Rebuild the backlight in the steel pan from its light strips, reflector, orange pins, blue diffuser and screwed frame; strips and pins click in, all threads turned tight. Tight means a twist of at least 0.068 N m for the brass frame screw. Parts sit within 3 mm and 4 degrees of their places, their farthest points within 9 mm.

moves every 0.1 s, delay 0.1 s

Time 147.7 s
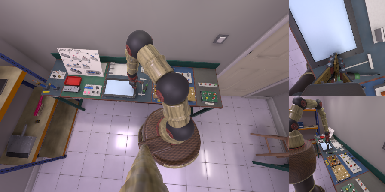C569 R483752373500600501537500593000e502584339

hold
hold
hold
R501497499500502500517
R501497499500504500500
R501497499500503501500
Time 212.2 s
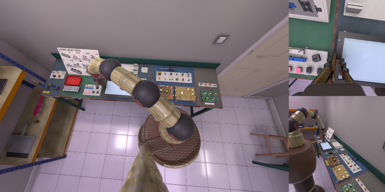C569 R405752380500600500600500494007e466613329

R504497498500541500500
R504497498500540500500
R504497497500540500500
R503497497500538500500
R503497498500524500500
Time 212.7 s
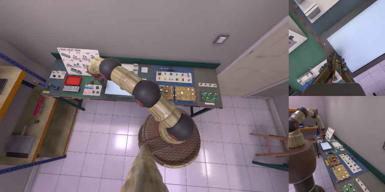C569 R406752380500600500568500427007e467611329

R502497499500509500500
hold
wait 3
R502496499500500500510
R502496499500500500509
hold
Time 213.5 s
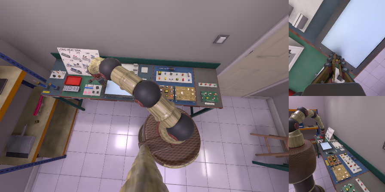C569 R406752380500600500557500418007e467611329

hold
hold
hold
R500498499
hold
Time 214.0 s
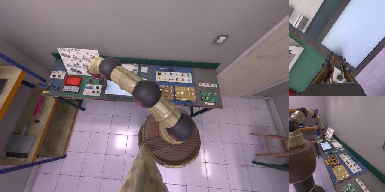C569 R406752380500600500557500418016e467611329

hold
hold
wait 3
R501500499500499500500
hold
hold
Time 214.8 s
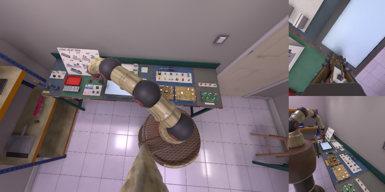C569 R406752380501600500558500418016e466612329

hold
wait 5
R501498499500501500492
R501498499500501500492
R501498499500501501484
hold
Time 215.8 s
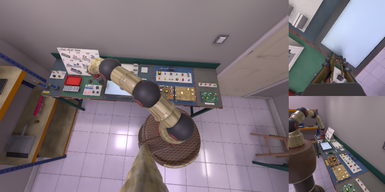C569 R406752380500600500557500418011e467612329

R502498500500500500500
R502497499500502500500
R502498499500514500500
R503498498500527500500
R503498497500533500500
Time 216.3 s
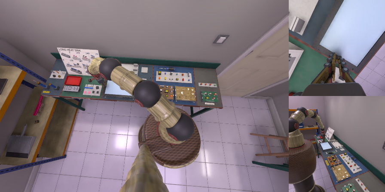C569 R406752379500600500539500408007e467612329

R502498497500535500500
R502498497500536500500
R501498497500533500500
R501498498500521500500
hold
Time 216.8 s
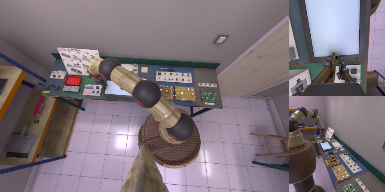C569 R406752379500600500484500401007e466611329

hold
hold
R502497499500501500510
R502496499500500500509
hold
hold
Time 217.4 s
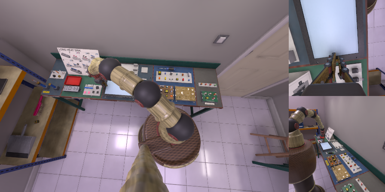C569 R407752378501600500482500402007e467611328

hold
hold
hold
hold
R500489499
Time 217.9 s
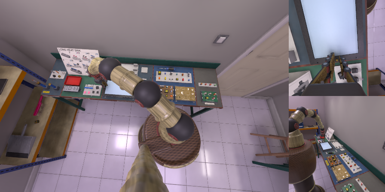C569 R406752378501600500482500402016e467611328

R501479498500500500540
R501468495500500501540
R502464489500500500540
R500458486500500500540
R500457484500500500540
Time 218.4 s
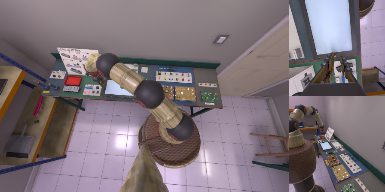C569 R406736375500600500482500402028e469597324

R500460485500501500540
R500465487499500499534
R501473490499500499500
R501481493
R501489496
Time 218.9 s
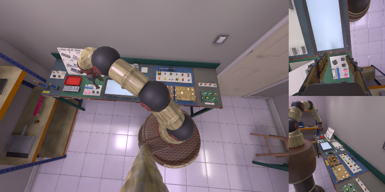C569 R405720369500600500482500402071e471584319

R501495498
hold
hold
hold
hold
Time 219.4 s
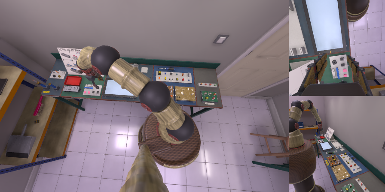C569 R405720369501600500482500402070e472583319

hold
hold
hold
hold
hold
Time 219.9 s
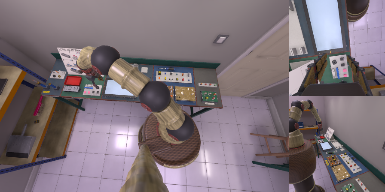C569 R405719369501600500482500402070e472583319

done
